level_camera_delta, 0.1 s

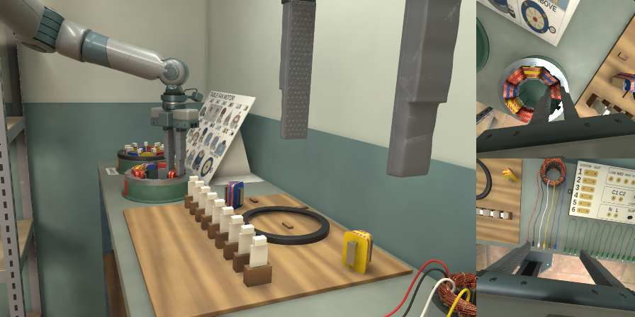R 78 45 293, 0 100 0, 37 0 -93, 128. L -164 258 1023, 1 100 -1, 86 -1 -52, 24. Base. Camera 331, 1 21 98, 100 -3 0

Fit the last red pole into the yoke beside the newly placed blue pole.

R500500500 L500501500500500500513 B500500500
